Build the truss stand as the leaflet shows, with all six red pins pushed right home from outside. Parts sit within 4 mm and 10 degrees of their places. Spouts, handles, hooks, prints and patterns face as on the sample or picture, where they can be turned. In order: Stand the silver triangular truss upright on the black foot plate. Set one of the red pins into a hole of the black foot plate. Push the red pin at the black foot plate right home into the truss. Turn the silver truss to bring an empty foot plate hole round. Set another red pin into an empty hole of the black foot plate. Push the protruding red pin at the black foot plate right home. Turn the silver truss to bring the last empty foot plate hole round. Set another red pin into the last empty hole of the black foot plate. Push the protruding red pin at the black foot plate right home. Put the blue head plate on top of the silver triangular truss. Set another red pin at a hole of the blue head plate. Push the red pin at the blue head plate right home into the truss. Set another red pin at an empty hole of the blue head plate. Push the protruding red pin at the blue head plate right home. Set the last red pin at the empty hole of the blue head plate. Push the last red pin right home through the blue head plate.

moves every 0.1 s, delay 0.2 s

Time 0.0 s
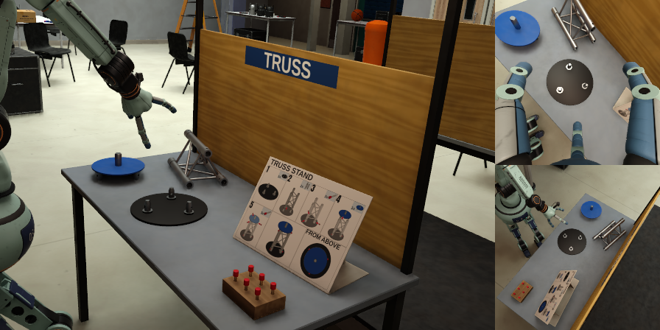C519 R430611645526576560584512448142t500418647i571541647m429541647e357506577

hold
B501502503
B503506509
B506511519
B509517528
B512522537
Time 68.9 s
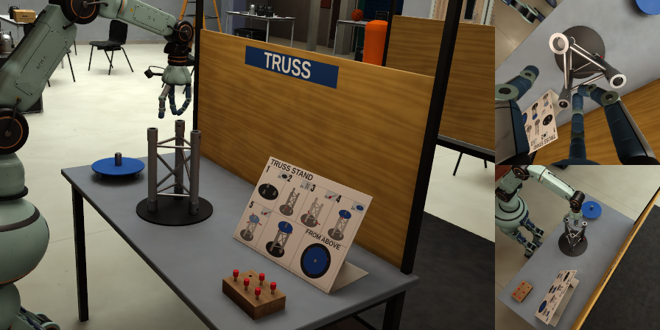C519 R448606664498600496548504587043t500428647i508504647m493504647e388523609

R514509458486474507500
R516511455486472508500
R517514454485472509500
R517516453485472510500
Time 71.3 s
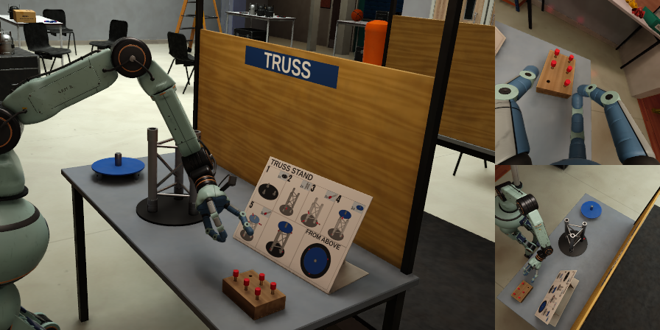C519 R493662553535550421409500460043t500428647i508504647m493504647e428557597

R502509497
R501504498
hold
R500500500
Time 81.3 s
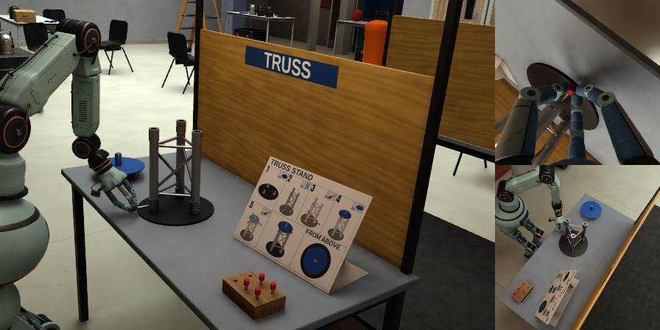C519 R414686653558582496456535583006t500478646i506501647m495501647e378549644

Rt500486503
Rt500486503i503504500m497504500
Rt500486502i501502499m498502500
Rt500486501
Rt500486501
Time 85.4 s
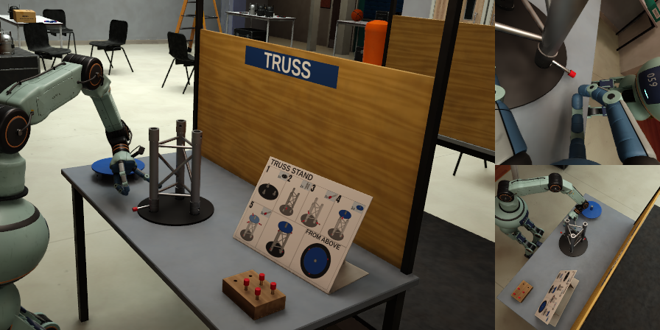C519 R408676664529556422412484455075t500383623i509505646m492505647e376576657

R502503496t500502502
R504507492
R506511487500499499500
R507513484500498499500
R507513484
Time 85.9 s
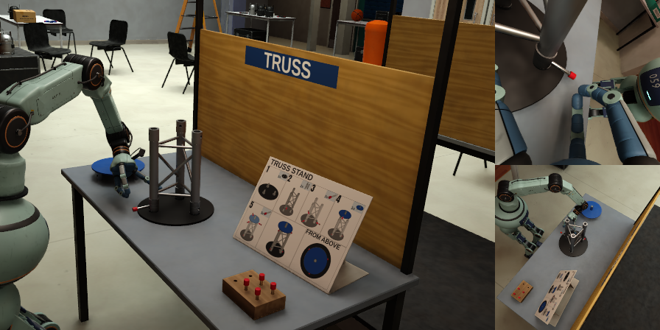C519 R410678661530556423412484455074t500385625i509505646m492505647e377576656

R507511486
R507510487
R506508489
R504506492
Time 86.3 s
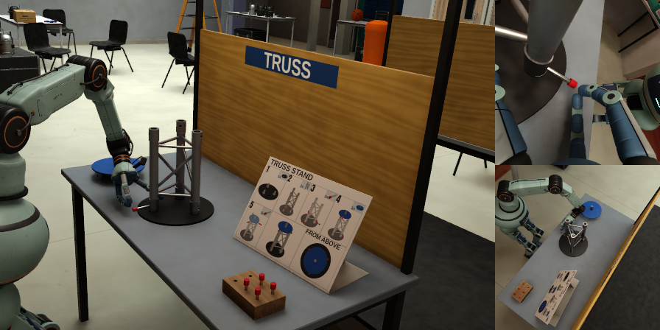C519 R413683654531555423413485453073t500385625i509505646m492505647e379577656

R502504495
R501502497
hold
hold
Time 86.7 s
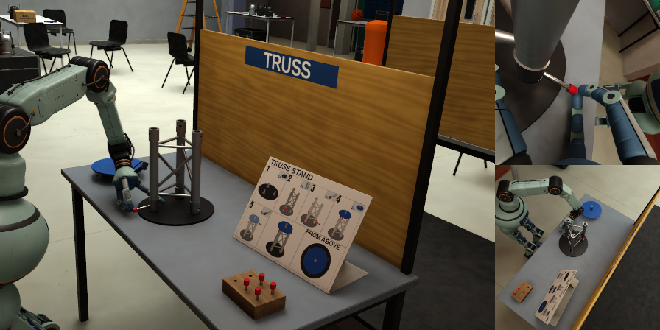C519 R414686651531555423413485453073t500385625i509505646m492505647e381577655

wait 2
R502500500501499500500t500538522i496498500m505498500
R504500500501498500500
Ri496498500m500500499
Rt500520507i495498497m507492495
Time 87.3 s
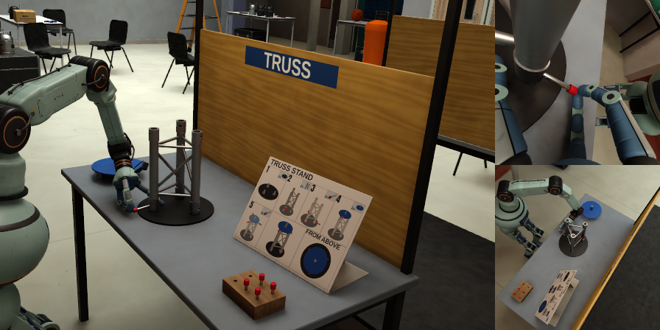C519 R415686651533556424414485452058t500407641i507504647m492507649e381577655

Rt500528507i483490487m521481482
R500500498t500541507i472483474m534474467
R501500499500499500500t500551506i466480464m541470454
R502499499500497501500t500549505i478488476m533468459
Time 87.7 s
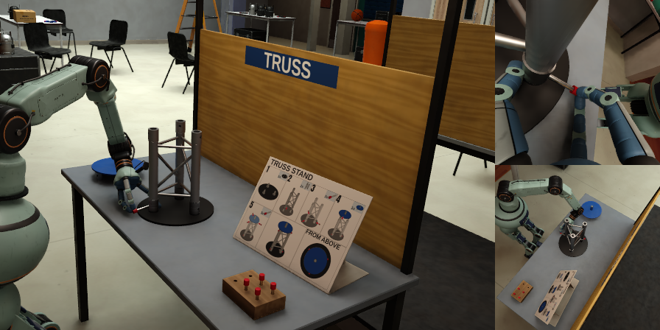C519 R416686652533556425414486451051t500413642i502501643m493509648e381577655

R503499499500497501500t500549503i495497497m515476477
R502499499499497502500t500548499i501503512m508484491
R501498499499497502500t500538493m507491496
R502498500500497501500t500528493i498506508m507489494
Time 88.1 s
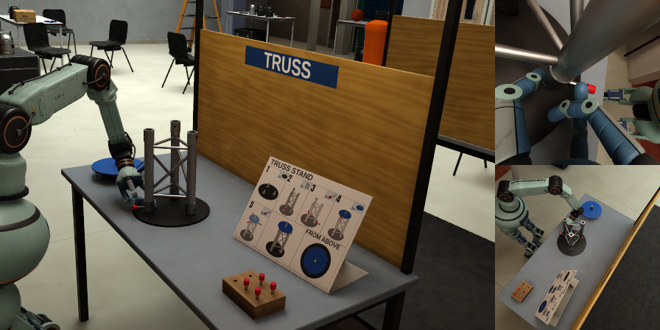C519 R418686653536557427417485447056t500447649i476479617m523494626e382576655

R504498501500497501500t500525494i495505499m507486489
R505499500500497502500t500520495i494504496m508483484
R506499500500497502500t500517496m509481480
R507499501499496502500t500518496i498503501m507482485
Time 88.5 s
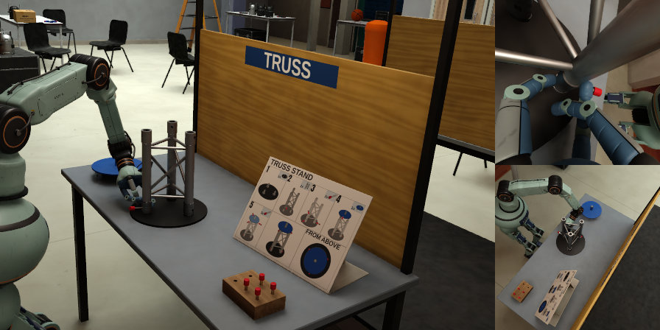C519 R419685653538558428419484444051t500456647i475480622m525499631e382575654

R508499502499496502500i500503503
R508500503499497503500
R508500504i500503501m507480483
R508500504499498503500i499502500
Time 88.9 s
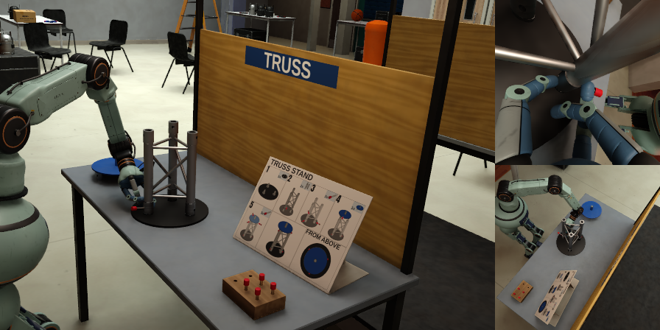C519 R421685653540558429421482441050t500459647i473482621m525501632e382575654

R508500504499497504500m507479482
R508500504499497503500
R506500503499497503500
R503500502499498502500
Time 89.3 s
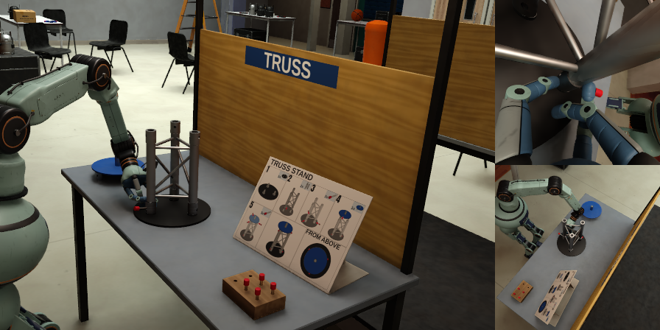C519 R424685655540558430423480439049t500461647i472482621m525503632e383576654

Rt500514495
Ri500502501
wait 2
Rt500497503i507506505m490508510
Rt500487502i509507507m483513514
Rt500476499i507506504m482511514
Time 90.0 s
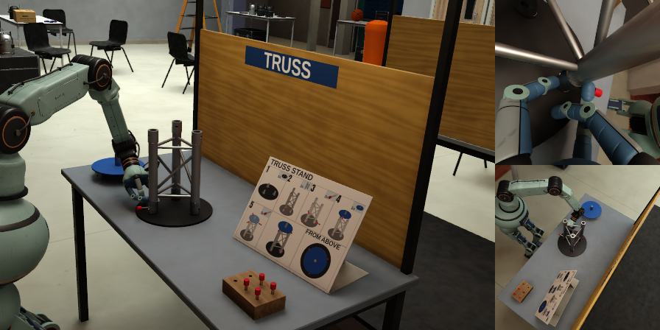C519 R424685655541559430424479438049t500461646i472482621m525502632e383576654

Rt500469496i509506505m477501512
Rt500475496i510506506m484495504
Rt500482496i511506507m485495502
Rt500487497i512507509m488500501
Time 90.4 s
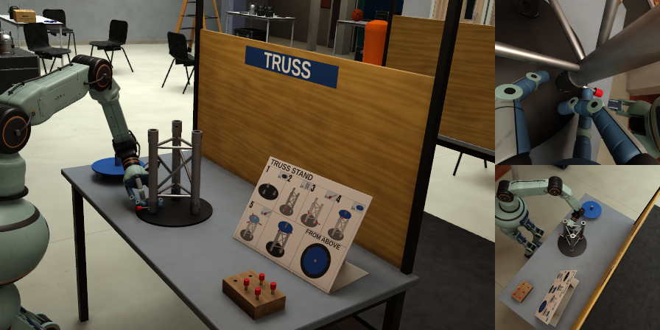C519 R424685655541559430424478438050t500438647i480489626m507512646e384576654

Rt500490497i513507508m489502500
Rt500494499i513507508m494502499
Rt500496501i513508507
Rt500496500i513508506
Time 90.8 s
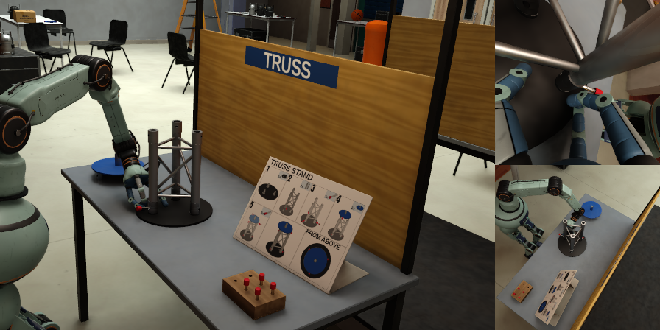C519 R424685655541559430425478438051t500417642i496497636m490508648e384576654

Rt500496500i513508505m499500500
Rt500493498i514508504
R499499501t500491497i514508503
R497497503t500488494i514508502
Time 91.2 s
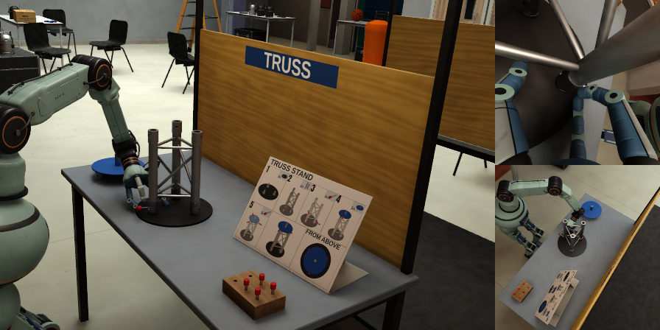C519 R424685655541559430425478438059t500414643i511506643m488508647e383576654

R493493508t500488494i514508502
R488488514t500490494m499500500
R485483519t500492495
R485481521t500497497
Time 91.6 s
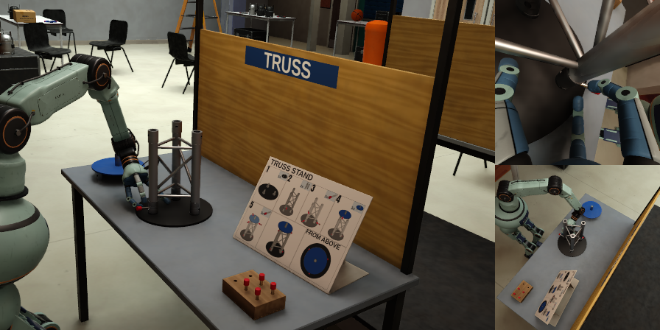C519 R423684657541559430425478438079t500401638i525514646m488508647e382575654

R488484518t500498498
R492489512
R496494506
hold
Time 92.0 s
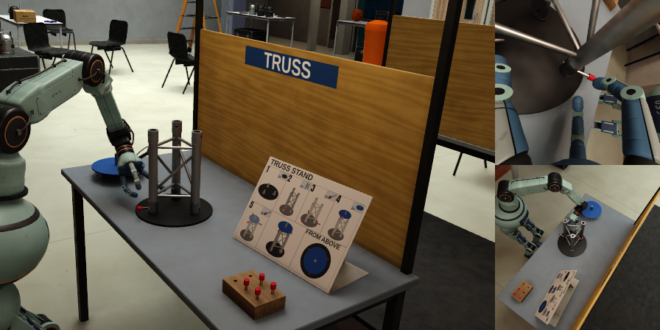C519 R417676665541559430425478438088t500395633i530518647m487508647e377573655

Rt500499500
hold
hold
Rt500522512i491495502m506496499
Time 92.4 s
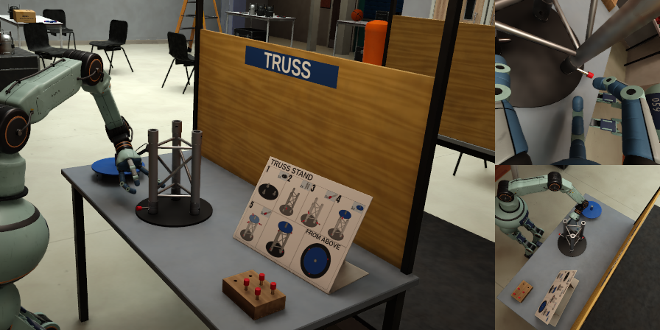C519 R416675667541559430425478438089t500394633i530518647m487508647e377572655

Rt500519511
Rt500519509i491495502
Rt500520505i490494501
Rt500516503i489493499m501499500
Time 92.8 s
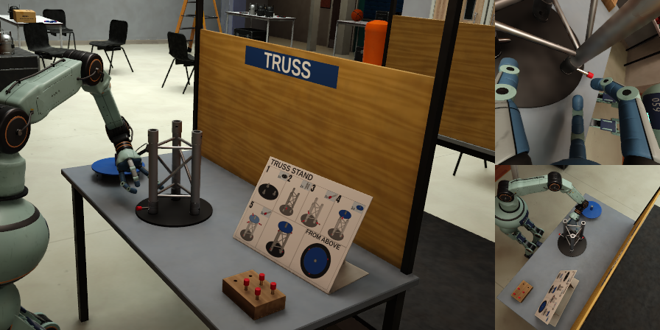C519 R416675667541559430425478438069t500411643i524514649m492505647e377572655

Ri487493498
Ri489494497
hold
Ri497498499
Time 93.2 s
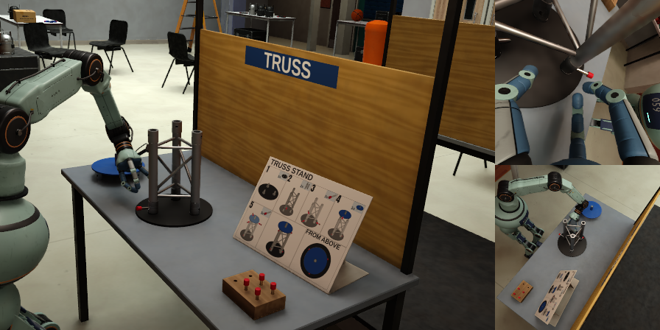C519 R416675667541559430425478438046t500428647i512507648m493504646e377572655

hold
hold
R497500499504502499500
R493501497508504498500
R488500493514507496500
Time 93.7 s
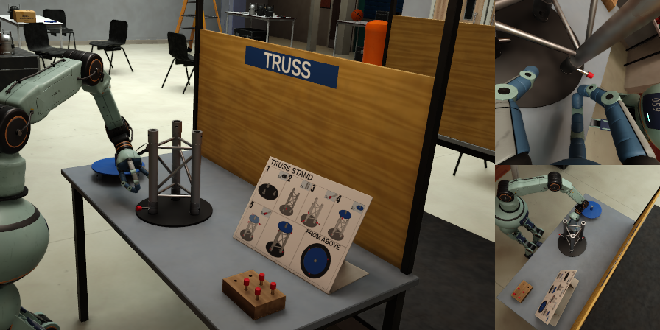C519 R416675667541559430425478438043t500428647i508505647m493504647e377572655

R484500489520510494500
R482500485525514492500
R481500483527516492500
R483500482529518492500
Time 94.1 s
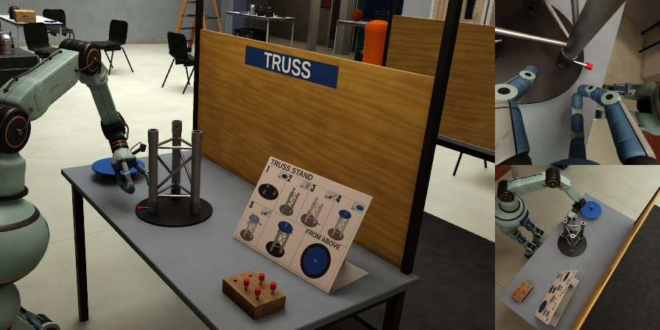C519 R410676663538571441416499445043t500428647i508504647m493504647e375557650

R487499482528518492500
R491498482527519493500
R496498483526520494500
R501498484525520495500
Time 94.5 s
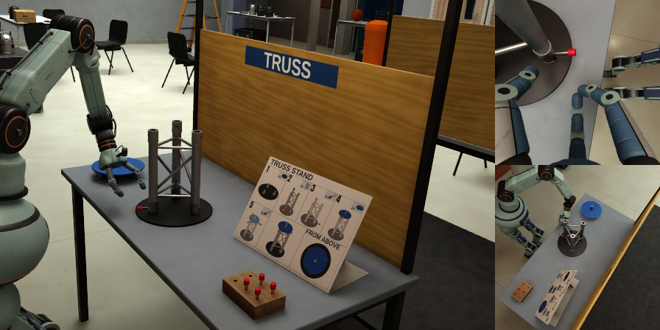C519 R404676657536585462408526471043t500428647i508504647m493504647e374544642

R506497485523520496500
R509496487521520497500
R511496490519519498500
R513496491518519498500
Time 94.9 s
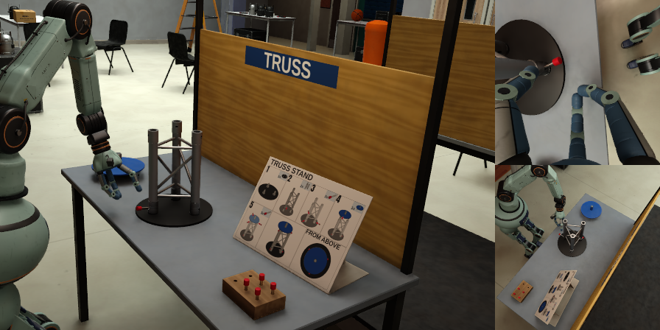C519 R404675650536592487409538516043t500428647i508504647m493504647e376533631

R514496492517519498500
R512496494515517499500
R510496495513514500500
R508497496509510500500
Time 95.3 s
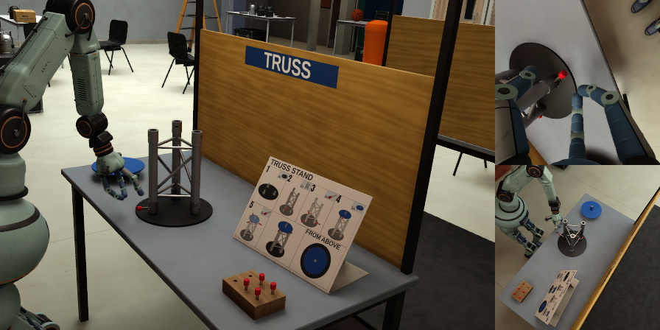C519 R409673646537593501419532549043t500428647i508504647m493504647e380530626

R506498498506507500500
hold
hold
hold
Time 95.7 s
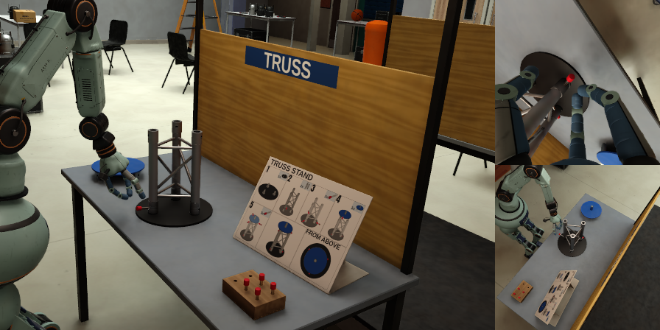C519 R412672645538592507427525563043t500428647i508504647m493504647e382529624

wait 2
R502503500t500515500i496498500m504498500
R504507500
R507511501500500499500t500513500
R509515502t500508500
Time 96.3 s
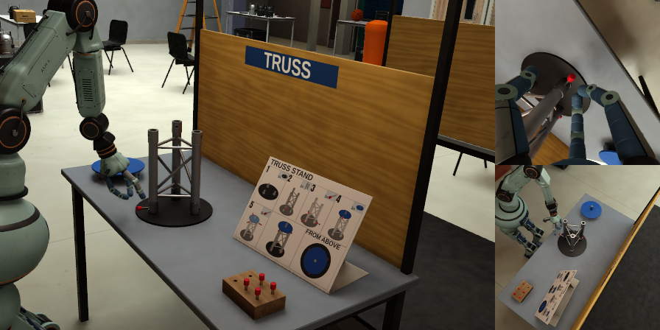C519 R413673645538592507427525563037t500436647i507504648m493503647e383530625

R509516503t500507500
R508515502500500499500
R506512502t500505500
R505510502t500505500
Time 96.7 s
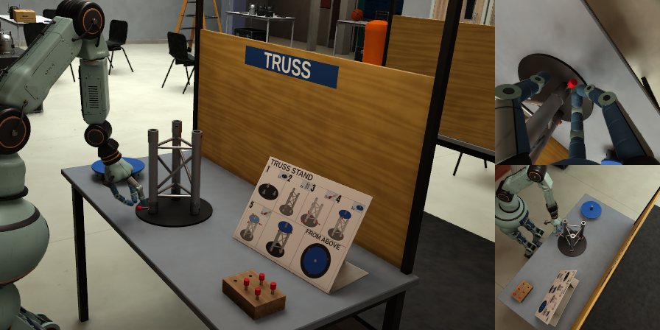C519 R416679646539592507427526563028t500448647i507503648m494502648e387536629

R504507501t500505500
R503504501t500505500
Rt500505500
R500501500t500505500
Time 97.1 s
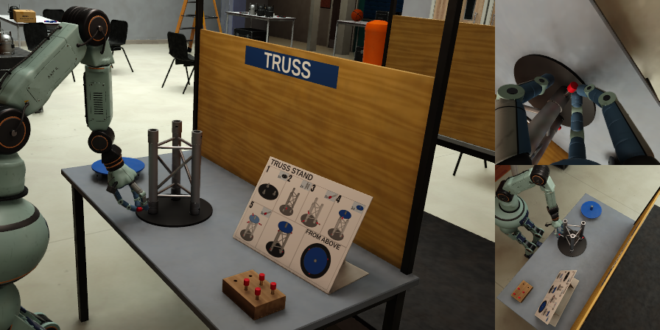C519 R418683646539592507427526563025t500453647i507503648m494502648e389539631

Rt500505500
Rt500505500
Rt500505500
Rt500505500
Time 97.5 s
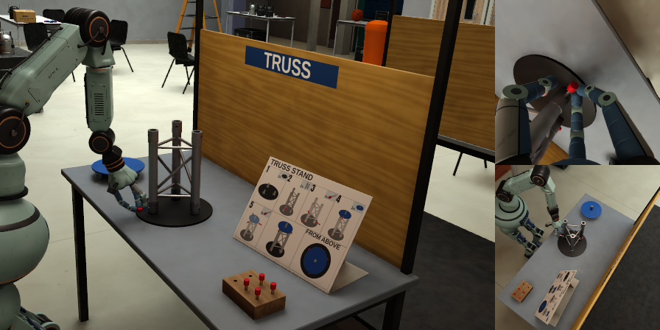C519 R418683646539592507427526564021t500459647i507503648m494502648e389540631

Rt500505500
Rt500505500
Rt500506500
Rt500506500
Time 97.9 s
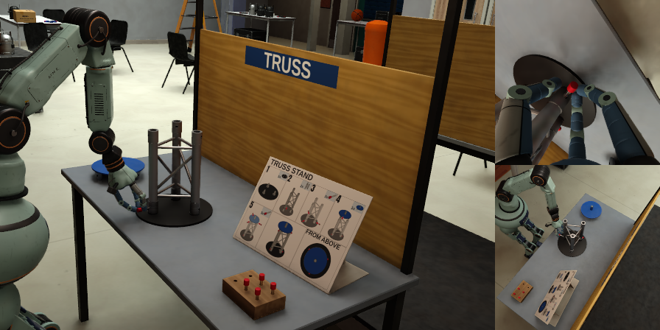C519 R418683646539592507427526563016t500465647i507503648m494502648e389540631

Rt500506500
Rt500506500
Rt500506500
Rt500506500
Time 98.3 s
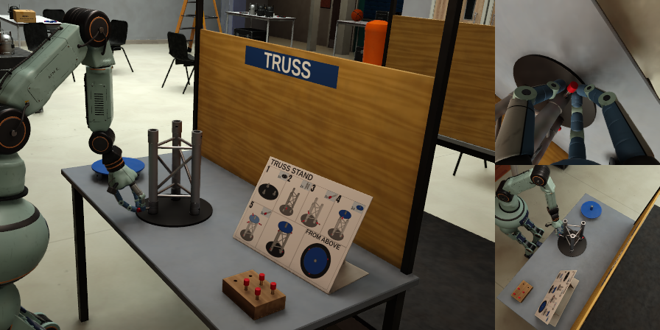C519 R418683646539592507427526563012t500473647i507503648m494502648e389540631

Rt500506500
Rt500503499i493497497m506498497
Rt500507496i487493492m512494492
Rt500512494i481489487m518491488
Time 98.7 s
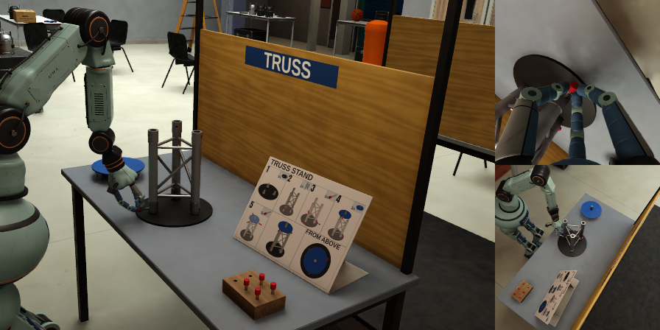C519 R418683646539592507427526563008t500478647i507504648m494503648e389539631

R500500501t500513494i480489486m520490487
Rt500509496i484492490m515494491
Rt500504498i489495494m509497495
Ri490496495m508498496
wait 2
Ri489495494
R499501501501501499500
R499501501502502498500
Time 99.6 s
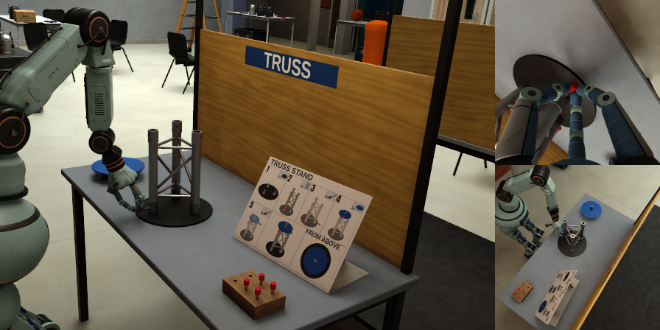C519 R418683647539592507427526563006t500479646i506502648m495500647e389540631

R499501502503503497500
R499501502503503497500
R498501502503503497500
R498502502503503497500
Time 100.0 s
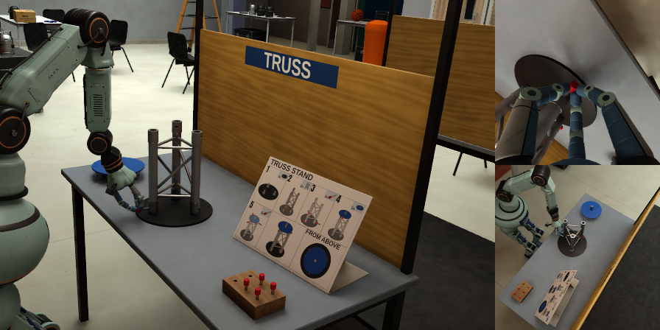C519 R418684647543590509430527567006t500479646i506502648m495500647e388541632

R499502502503503497500
R499502501503503496500
R499501501503504496500
R499501502503504497500
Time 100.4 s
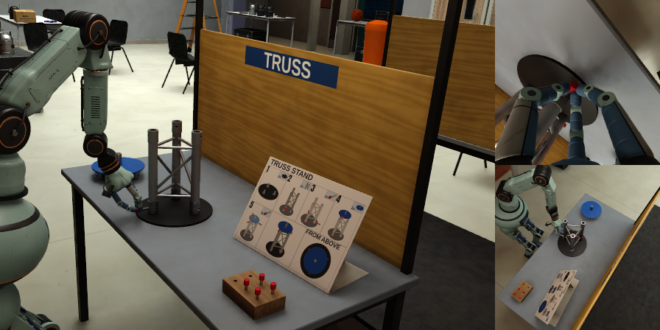C519 R418684648547588510434527570006t500478646i506502648m495500647e387542634

R498502502503503497500
R498502502503503496500
R499501502503503497500
R499501501503503497500
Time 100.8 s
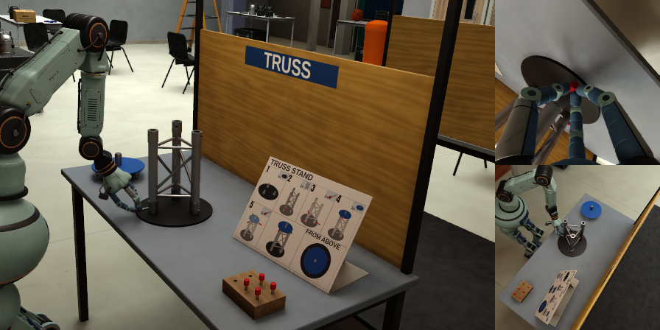C519 R417685648553584511440527575006t500479646i506502648m495500647e385545638

R499502501503503497500
R499502501502502498500
R499501501501501498500
R499500501501501499500
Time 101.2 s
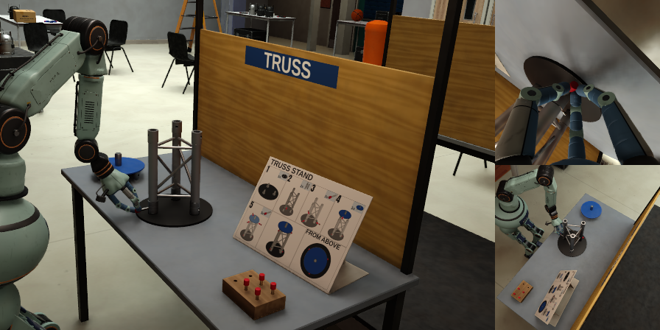C519 R417685649557581512445526579006t500479646i506502648m495500647e384547640

hold
R500500500
hold
Rt500492500i504503500m497505500
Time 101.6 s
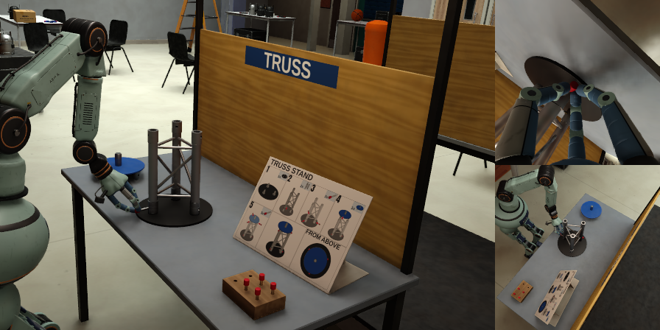C519 R417685649558580513446526580006t500479646i506502648m495500647e384548640

Rt500488502
Rt500486503
Rt500486502i500501499
Rt500486501m499501500
Rt500486501
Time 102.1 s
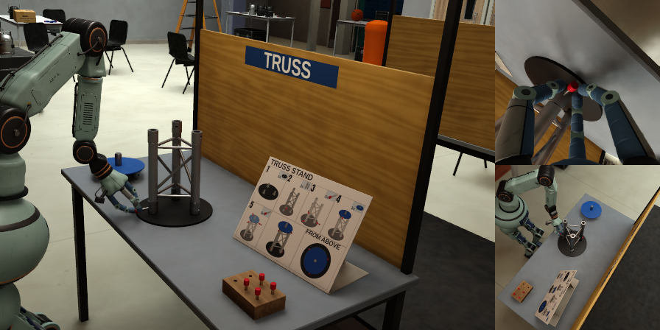C519 R417685649558580513446526580019t500466648i510505648m492504647e384548640

Rt500486500
Rt500486500
Rt500486499
Rt500486498
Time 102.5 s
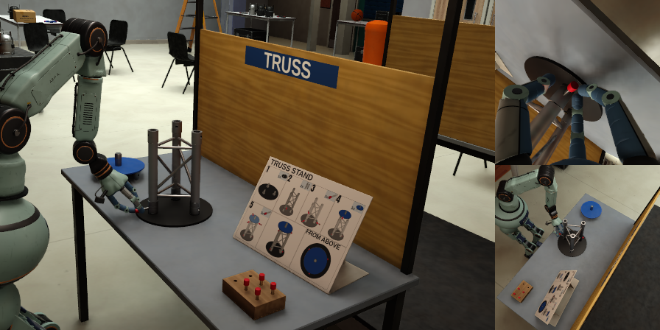C519 R417685649558580513446526580029t500451649i508505647m492505646e384548640

Rt500486497
Rt500486497
Rt500486496
Rt500487496
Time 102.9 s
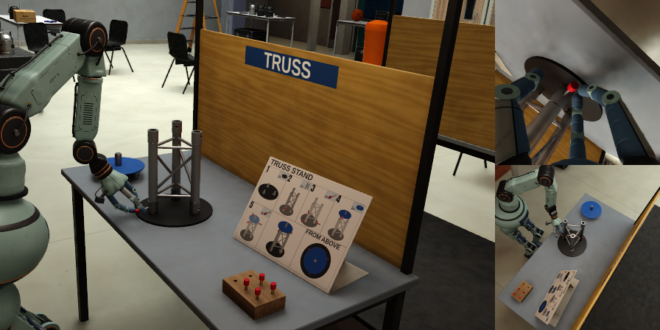C519 R417685649558580513446526580042t500432646i508505647m492505647e384548640

R498500500t500489496
R495499499t500492498
R490497497t500495499
R485494495499499500500t500496499
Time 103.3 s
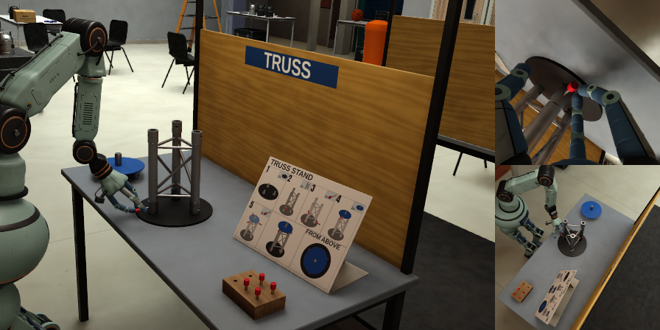C519 R416685649558580513446526580052t500417642i508505647m492505647e384548640

R478491493496497500500t500495498
R473488492492496501500t500495498
R472488494488493501500t500495498
R475490496484489501500t500496499
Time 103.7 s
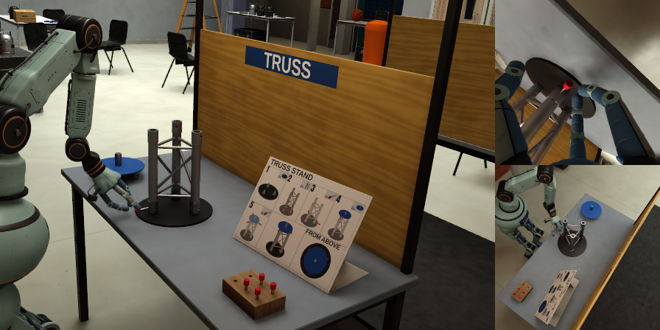C519 R410683647558581512445528578056t500411641i508505647m492505647e379545641

R481493500480487502500t500496499
R487496503477486503500t500496499
R491499505477485503500t500495498
R494500506478485504500t500494497
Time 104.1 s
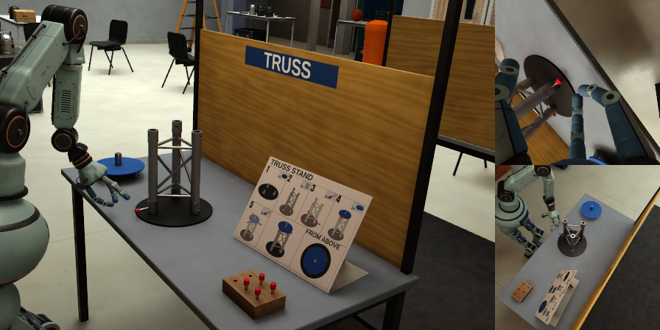C519 R399678645555583501433543561060t500405639i508505647m492505647e370539640

R496501507478486505500t500494496
R497501508477485505500t500494496
R498501508476485506500t500494496
R500501508476485507500
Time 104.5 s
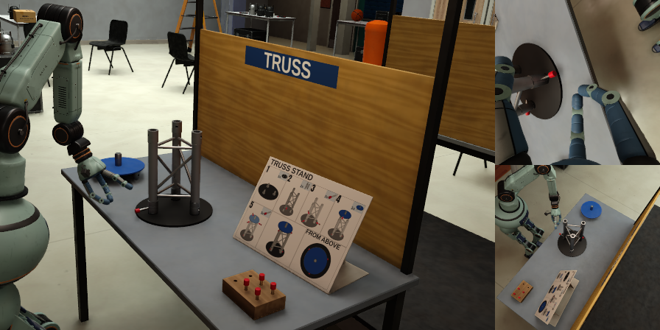C519 R396678648551584483419553524065t500397635i508505647m492505647e367540641

R504500509475485509500t500495496
R507500510474485510500t500494495
R510500511473485512500
R512499511472485513500
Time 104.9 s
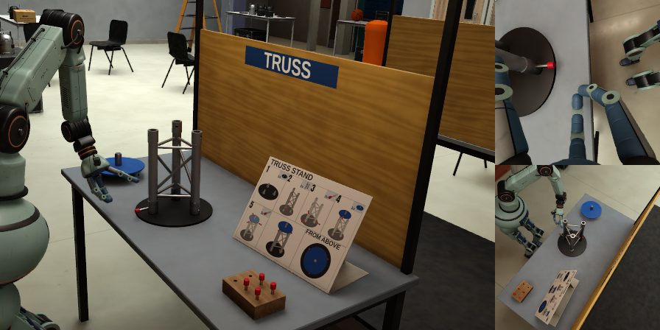C519 R397678651547581464412545487070t500390630i508505647m492505647e368546646

R515499510472486513500
R516499510473487513500
R516498508475489513500
R515498506478490511500
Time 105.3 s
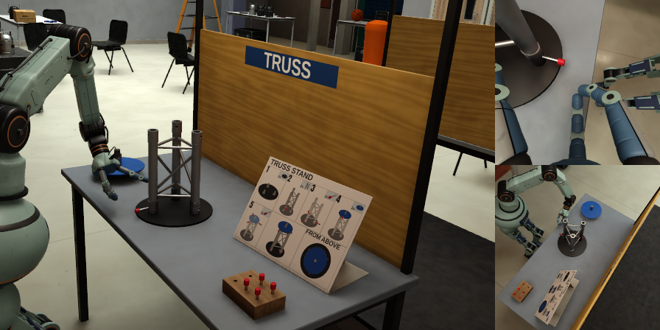C519 R401677655542572444411519458072t500387627i508505647m492505647e371555650

R512499504484493508500
R508500502490496505500
R505500501
R502500500499499500500
